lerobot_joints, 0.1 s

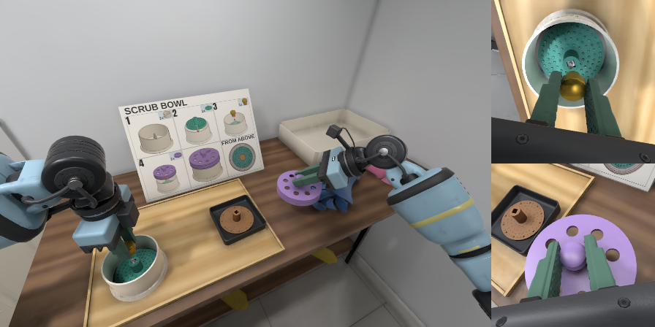R joints 74 35 -29 91 -100 73 -34, 625 -182 929, 36 70 -62, 89 -45 1, 24. L joints 104 48 -72 114 -96 101 158, 465 219 910, 1 0 -100, 100 6 1, 25. Torso joints 386. Base. Camera 208 -6 1303, 80 -6 -60, -7 -100 0
{"right_j1.pos": 73.9, "right_j2.pos": 35.4, "right_j3.pos": -28.8, "right_j4.pos": 91.0, "right_j5.pos": -99.9, "right_j6.pos": 72.7, "right_j7.pos": -34.1, "right_grip.pos": 22, "left_j1.pos": 103.9, "left_j2.pos": 47.7, "left_j3.pos": -71.9, "left_j4.pos": 114.5, "left_j5.pos": -96.3, "left_j6.pos": 100.5, "left_j7.pos": 157.8, "left_grip.pos": 23, "t1.pos": 386.4, "forward.pos": 0.0, "left.pos": 0.0, "turn_left.pos": 0.0}

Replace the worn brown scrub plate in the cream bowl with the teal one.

{"right_j1.pos": 74.0, "right_j2.pos": 35.4, "right_j3.pos": -28.8, "right_j4.pos": 91.0, "right_j5.pos": -99.9, "right_j6.pos": 72.7, "right_j7.pos": -34.1, "right_grip.pos": 1, "left_j1.pos": 103.8, "left_j2.pos": 48.4, "left_j3.pos": -71.7, "left_j4.pos": 115.2, "left_j5.pos": -96.0, "left_j6.pos": 100.6, "left_j7.pos": 158.4, "left_grip.pos": 0, "t1.pos": 386.4, "forward.pos": -0.1, "left.pos": 0.0, "turn_left.pos": 0.0}
